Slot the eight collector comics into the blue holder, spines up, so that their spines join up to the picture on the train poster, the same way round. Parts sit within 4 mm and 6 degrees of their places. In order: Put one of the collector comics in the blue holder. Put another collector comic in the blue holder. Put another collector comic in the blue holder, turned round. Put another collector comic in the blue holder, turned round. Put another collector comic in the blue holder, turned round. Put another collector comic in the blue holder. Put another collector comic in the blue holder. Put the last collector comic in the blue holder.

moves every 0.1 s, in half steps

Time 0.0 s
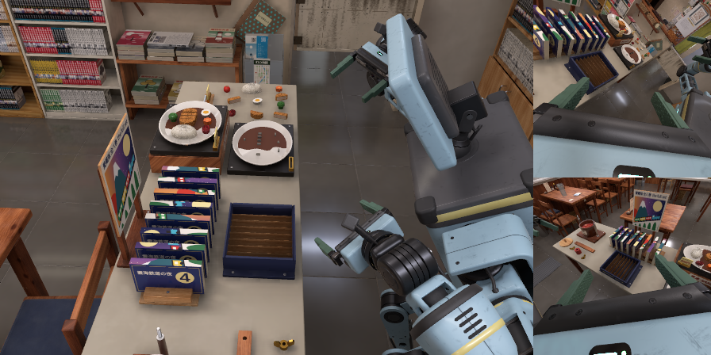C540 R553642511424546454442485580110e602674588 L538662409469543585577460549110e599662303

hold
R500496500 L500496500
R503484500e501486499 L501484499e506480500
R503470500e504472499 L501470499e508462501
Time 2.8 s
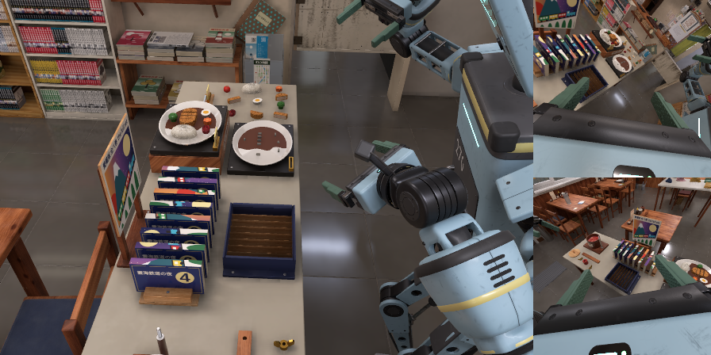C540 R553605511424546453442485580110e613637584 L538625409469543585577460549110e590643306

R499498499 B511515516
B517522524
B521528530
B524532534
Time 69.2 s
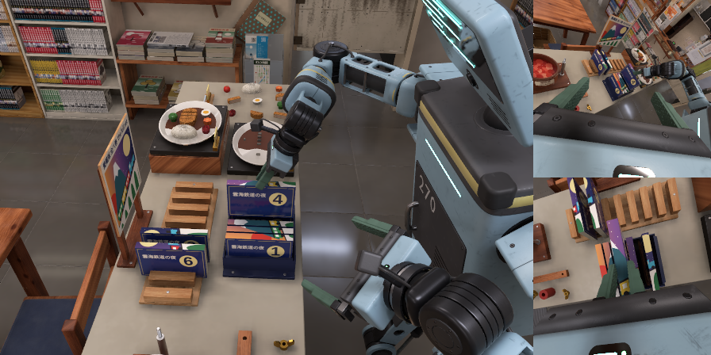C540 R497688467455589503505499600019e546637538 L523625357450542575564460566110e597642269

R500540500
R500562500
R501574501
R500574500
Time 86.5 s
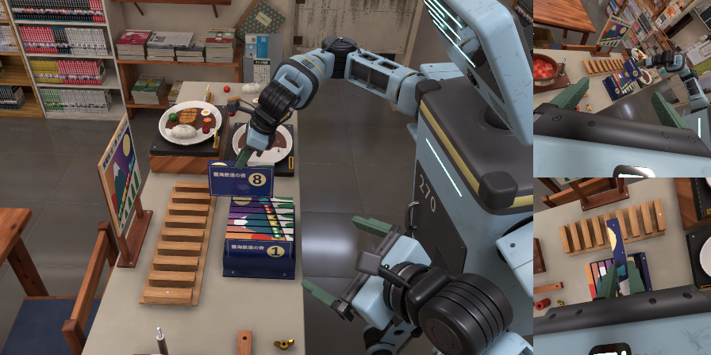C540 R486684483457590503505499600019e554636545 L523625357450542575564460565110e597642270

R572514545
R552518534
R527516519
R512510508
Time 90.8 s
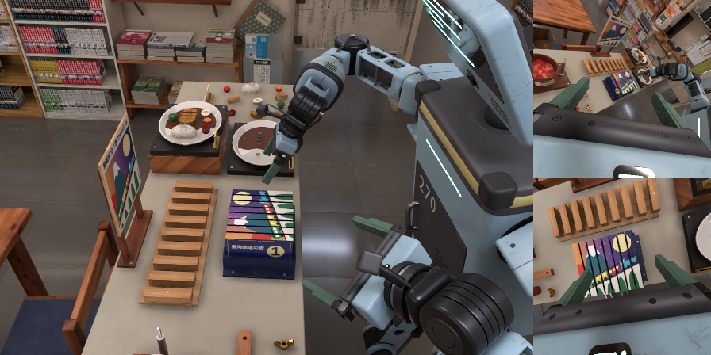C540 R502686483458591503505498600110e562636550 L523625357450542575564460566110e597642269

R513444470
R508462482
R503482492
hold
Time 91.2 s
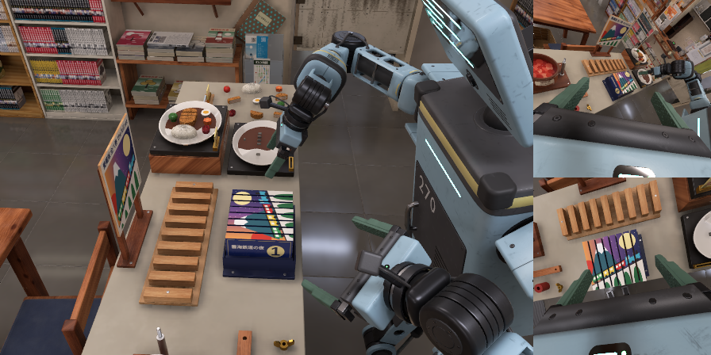C540 R504679480458591504505498600110e558633548 L523625357450542575564460566110e597643269

R500498500
hold
hold
hold
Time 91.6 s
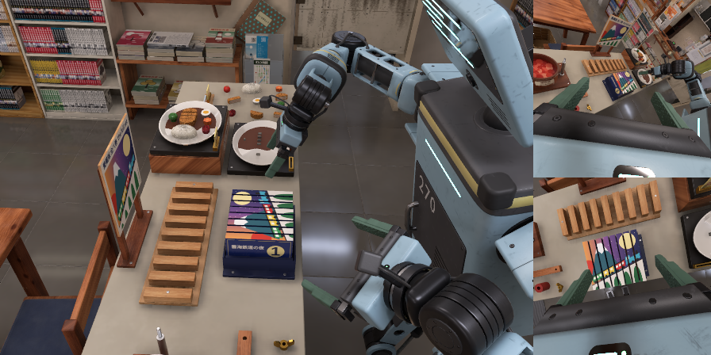C540 R504679480458591504505498600110e558633548 L523625357450542575564460566110e597643269

hold
hold
hold
hold
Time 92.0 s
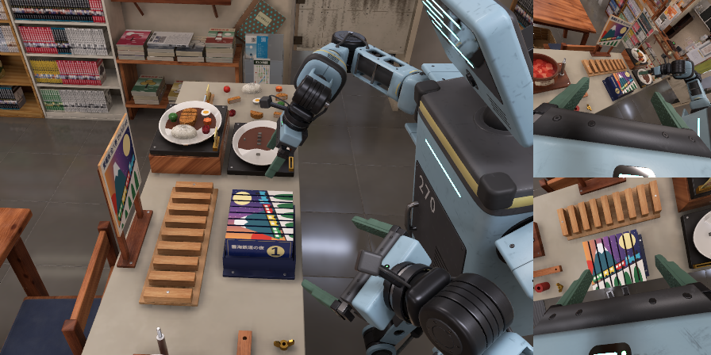C540 R504679480458591504505498600110e558633548 L523625357450542575564460566110e597643269

done
